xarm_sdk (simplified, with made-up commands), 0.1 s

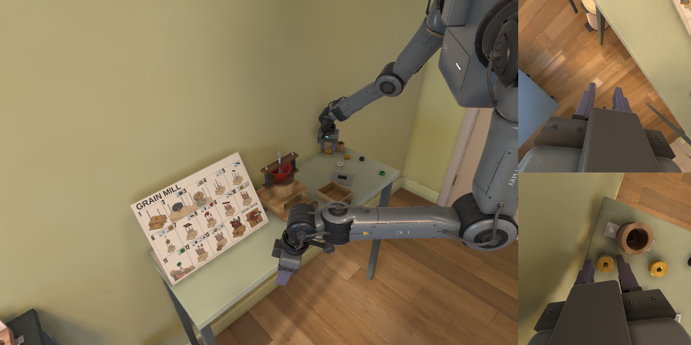R 378 -587 21, -3 -21 -98, -99 11 0, 43. L 435 270 167, 26 2 -97, 6 -100 0, 34. Base. Camera 300 790 908, 25 -77 -59, -96 -25 -9
right.set_servo_cartesian([378.3, -586.8, 20.9, 179.8, -12.0, -96.1])
right.set_gripper_position(390)
left.set_servo_cartesian([434.7, 269.7, 166.9, -180.0, -15.0, 3.6])
left.set_gripper_position(309)
base.move(0.0, 0.0, 0.0)

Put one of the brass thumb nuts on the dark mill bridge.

right.set_servo_cartesian([378.0, -586.8, 17.0, 179.8, -12.0, -96.0])
left.set_servo_cartesian([434.6, 269.8, 166.8, -180.0, -15.0, 3.6])
base.move(-0.1, 0.0, 0.0)
